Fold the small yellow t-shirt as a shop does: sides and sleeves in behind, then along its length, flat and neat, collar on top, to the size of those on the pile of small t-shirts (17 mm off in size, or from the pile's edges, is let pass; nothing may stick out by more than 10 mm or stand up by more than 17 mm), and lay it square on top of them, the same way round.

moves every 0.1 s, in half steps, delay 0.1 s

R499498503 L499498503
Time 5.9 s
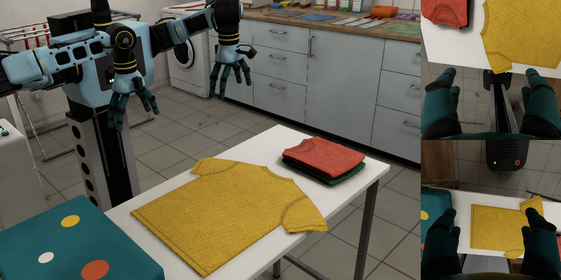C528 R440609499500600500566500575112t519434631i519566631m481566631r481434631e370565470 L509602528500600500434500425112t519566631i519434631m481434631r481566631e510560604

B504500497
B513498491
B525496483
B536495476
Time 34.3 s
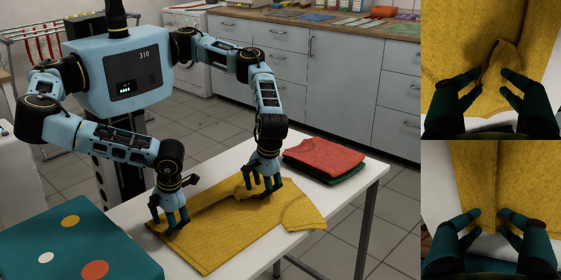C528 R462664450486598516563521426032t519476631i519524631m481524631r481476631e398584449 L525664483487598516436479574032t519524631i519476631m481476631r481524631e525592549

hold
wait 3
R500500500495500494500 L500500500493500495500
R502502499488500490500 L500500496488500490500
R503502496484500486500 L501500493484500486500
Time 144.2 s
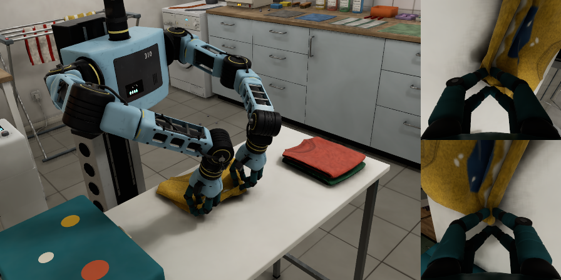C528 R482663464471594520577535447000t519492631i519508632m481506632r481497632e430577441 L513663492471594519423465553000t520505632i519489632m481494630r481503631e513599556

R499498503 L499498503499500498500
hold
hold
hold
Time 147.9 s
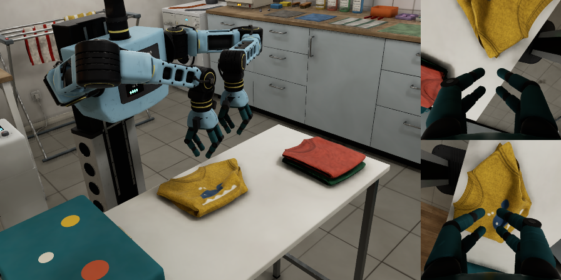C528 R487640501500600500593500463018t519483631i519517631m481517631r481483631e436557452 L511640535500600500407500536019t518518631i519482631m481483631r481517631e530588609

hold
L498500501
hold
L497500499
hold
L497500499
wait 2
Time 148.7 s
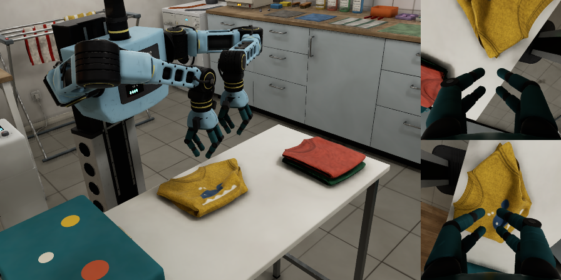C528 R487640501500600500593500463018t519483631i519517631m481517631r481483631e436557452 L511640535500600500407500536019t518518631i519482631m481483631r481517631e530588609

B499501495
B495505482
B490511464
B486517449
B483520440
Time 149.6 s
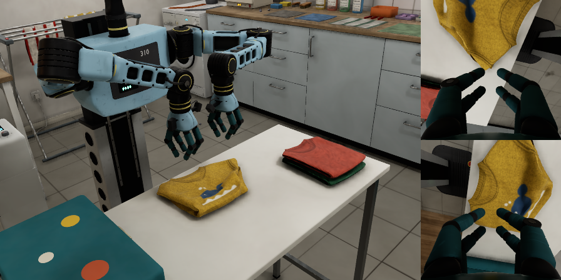C528 R470640500500600500581500442018t519483631i519517631m481517631r481483631e407557465 L502640528500600500418500558019t518518631i519482631m481483631r481517631e538588593

hold
hold
hold
hold
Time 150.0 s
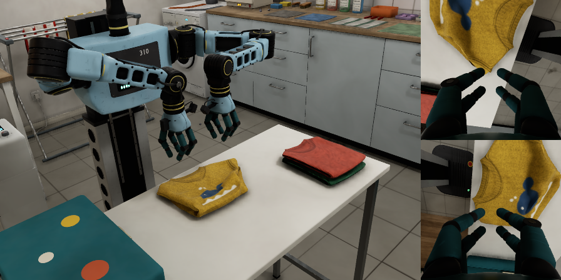C528 R468640500499600500579500439018t519483631i519517631m481517631r481483631e405557467 L501640526500600500420500560019t518518631i519482631m481483631r481517631e539588592

hold
hold
hold
hold
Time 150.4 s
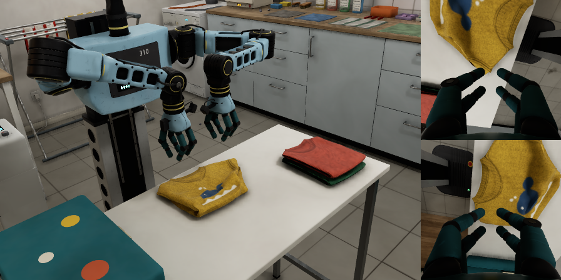C528 R468640500500600500579500439018t519483631i519517631m481517631r481483631e405557467 L500640527500600500420500560019t518518631i519482631m481483631r481517631e539588592

R493502504 L489502501
R488506506 L479506504
R479512508 L471512504
R476516510 L466516504
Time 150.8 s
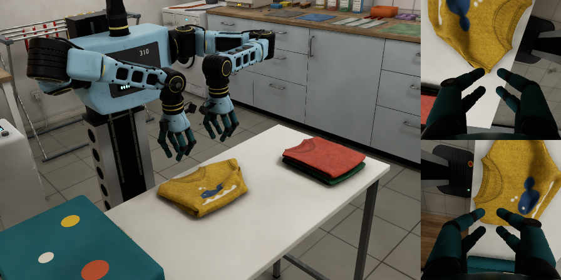C528 R466641501499600500579500439018t519483631i519517631m481517631r481483631e405557466 L498641527500600500420500560019t518518631i519482631m481483631r481517631e539588591

R476520510500498500500 L463520503
R476526510 L464524505500498500500
R476530510 L464530505
R476536510 L465534507
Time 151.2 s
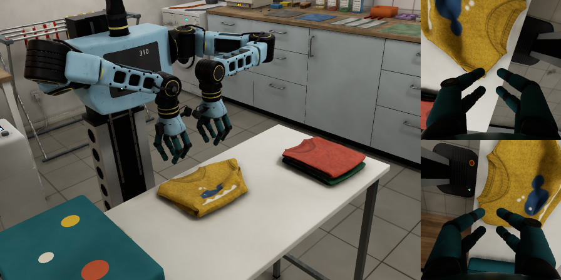C528 R463645502499600500580500440018t519483631i519517631m481517631r481483631e404558466 L493645527500600500420500560019t518518631i519482631m481483631r481517631e538590588

R478540509 L469538505
R481544507500498500500 L472542503
R486546507 L477546503
R488546506e513516498 L481548503
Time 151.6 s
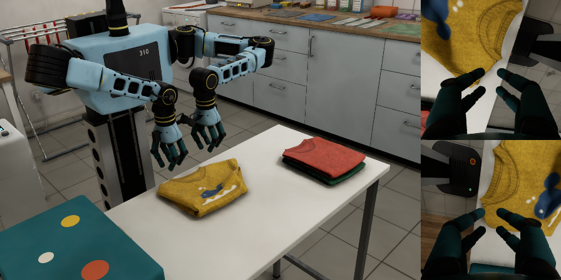C528 R460652503499600500580500440018t519483631i519517631m481517631r481483631e405561465 L488652528500600500420500560019t518518631i519482631m481483631r481517631e537594586

R489546505e513516498 L486546503
R493544504499498498500e513516498 L490544503
R495540503e513518500 L493540504500498500500
R496536502e513518500 L495536503
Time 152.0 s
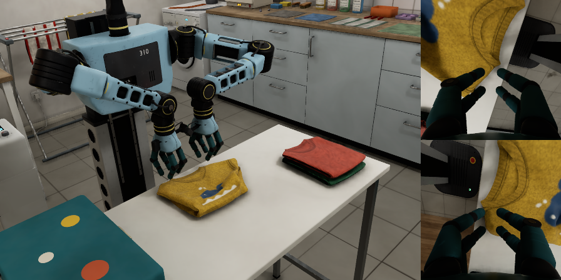C528 R459659504500600500581500441018t519483631i519517631m481517631r481483631e407564465 L486659528500600501420500560019t518518631i519482631m481483631r481517631e536597585

R496528502 L498528501
R498520501 L498520501
R498516501 L498516501
R498518501 L498516501
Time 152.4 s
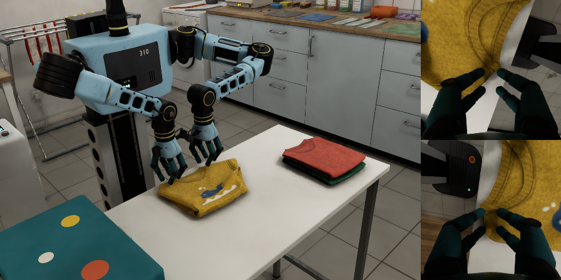C528 R458663504500600500581500441018t519483631i519517631m481517631r481483631e409566465 L486663528500600501419500559019t518518631i519482631m481483631r481517631e536599585

R498518501 L498518501
R498518501 L498518501
R498516501 L498516501
R498514501 L498514501
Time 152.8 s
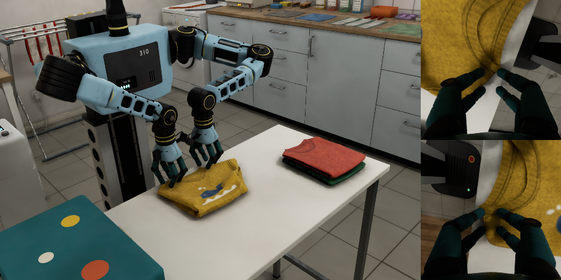C528 R458666504500600499581500441018t519483631i519517631m481517631r481483631e410567465 L486666528500600501419500559019t518518631i519482631m481483631r481517631e535600585

Rm500501500
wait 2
Ri500501501
Rm500502502
hold
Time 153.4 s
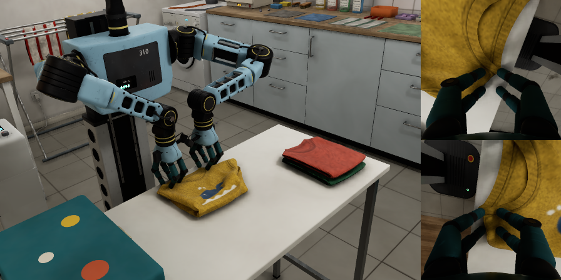C528 R458667504500600499581499441018t519483631i519517631m481516630r481483631e410568465 L486667528500600500419500559018t518518631i519484631m481483631r481517631e535601585

hold
Lt500495500i500503501m500504500r500495500
Rm500503502
Lt500495500i500504500m500504500
Ri500502501m500503503 L498502501500500500500t500495500i500504500m500504500r500495500
Lt500495500i500505500m500504500r500495500
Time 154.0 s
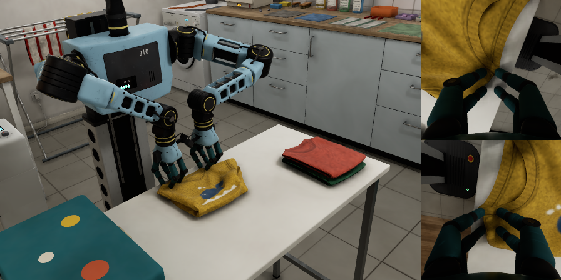C528 R458667504500600499581499441018t519483631i519517631m481516630r481483631e410567465 L486667528500600500419500559009t518512631i519487631m481487631r481512631e535601585

Rm500504503 Lt500495500m500504500r500495500
Lt500495500i500505500m500504500r500495500
Lt500495500i500505500m500504500r500495500
Ri500501500 Lt500494500i500505500m500504500r500495500
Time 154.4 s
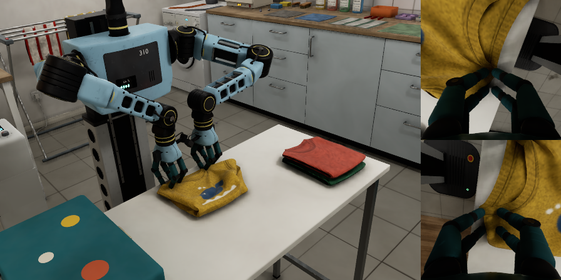C528 R458666504500600498581499441018t519483631i519518632m481516631r481483631e410567465 L486667528500600500419500559001t518508631i519490631m481491631r481507631e535601585

Lt500494500i500505500m500504500r500495500
Rm500505502 Lt500494500i500506500m500505500r500494500
Li500507499m500506499
Ri500501500 Li500508499m500507499
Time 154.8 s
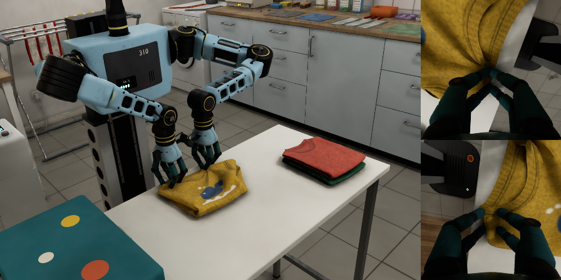C528 R458666504500600498581499441018t519483631i519517631m481517631r481483631e410567465 L486667528500600500419500559000t518504633i519491633m481492632r481505633e535601585

Lt501494497i500507497m500506497r500493497
Lt501481489i500526485m500525486r500474484
Lt501471479i500541468m500539469r500460467
Ri500501500 Lt500466473i500547456m500545458r500454455
hold
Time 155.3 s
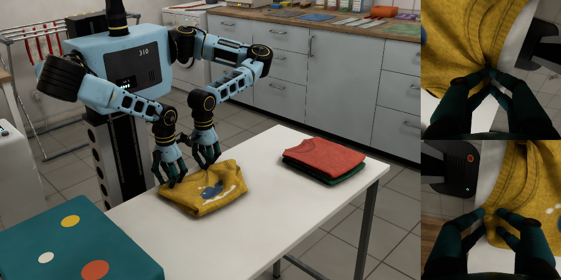C528 R458666504500600498581499441018t519483631i519518631m481517631r481483631e410567465 L486667528500600500419500559000t519502631i519493632m481494632r481503632e535601585

Rm500506502 Lt500468475i500546457
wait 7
Rm500506502
hold
Ri500501500
Ri500500501
Ri500500501
Ri500500501m500507502
Rt500503500i500498500
Rt500519495i500482493
Rt500522493
R498508501i500482492
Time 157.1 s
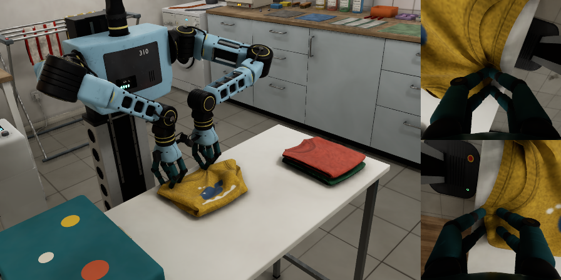C528 R458667504500600499581499441001t519493629i519510629m481517631r481483631e410567465 L486667528500600500419500559000t519501631i519493632m481494632r481503632e535601585

Rt500509496i500486492
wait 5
R498502501t500486503i500511503m500502501r500498500 L499498503
R498496501t500484503 L499492503
R498490501 L500486500
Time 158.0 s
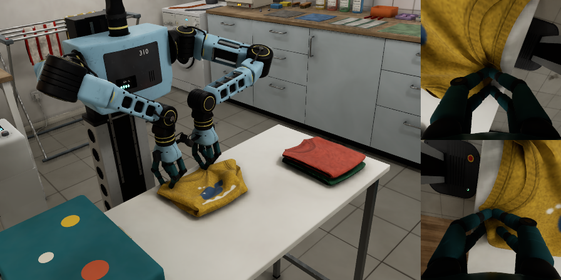C528 R458666504500600499581499441008t519488630i519513630m481517631r481482631e410567465 L486667528500600500419500559000t519501631i519493632m481494632r481503632e535601585

R498486501m500503501 L500480500
R501486502501500502500 L498478501
R504492503497500504500m500503501 L498478501
R507496501496500505500m500501500 L498480501
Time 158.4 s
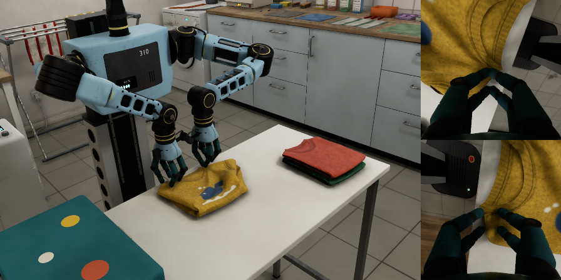C528 R459664504499600499581500441021t519481631i519518631m481519631r481481631e410567465 L486664528500600500419500559000t519501631i519493632m481494632r481503632e536599585

R511500499493500504500 L498482501
R511500499493500504500 L498488501t500503500i500503498m500502499r500501499
R509502500493500504500
R504504500 Lt500503500i500503499m500501500r500501499
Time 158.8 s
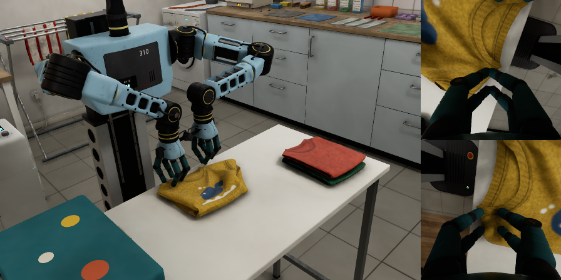C528 R460664504497600495581500441021t519481631i519518631m481519631r481481631e413567467 L486661528500600500419500559000t519505631i519492632m481493632r481506633e536598585

R502506499 Lt500491495i500517491m500516492r500485491
R500510500 Lt500487493i500522489m500520489r500480488
R498512501 Lt500491496i500515493m500514493r500486493
R498514501 Lt500497499i500507497m500506497r500494497
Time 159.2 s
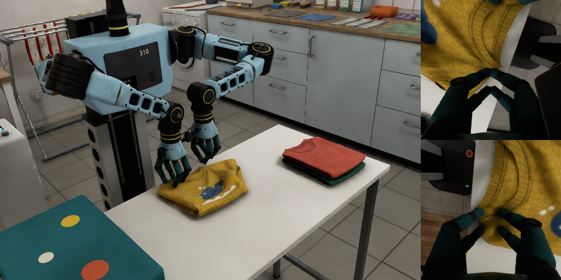C528 R461666503496600494581500441021t519481631i519518631m481519631r481481631e414567467 L486661528500600500419500559000t519504631i519494632m481494631r481505631e536598585

R498512501 Lt500498498i500505497m500505497r500496497
Ri500501500 Lt500498498m500504497
hold
Lt500498499
Ri500502501
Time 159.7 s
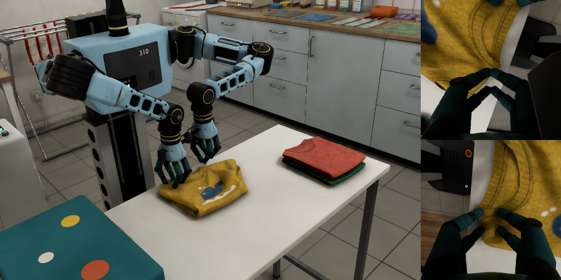C528 R461667503497600494581499441021t519481631i519518630m481519631r481481631e414568467 L486661528500600500419500559000t519506630i519493631m481494631r481506631e536598585

Li500505498r500496498
hold
R496506502498500501500i500503501m500501501
R496506502495500498500e511494508 Lt500498499m500504498
R497506504491500496500 Li500504498
R497506504488500495500
R497506504491500496500i500503502m500501501
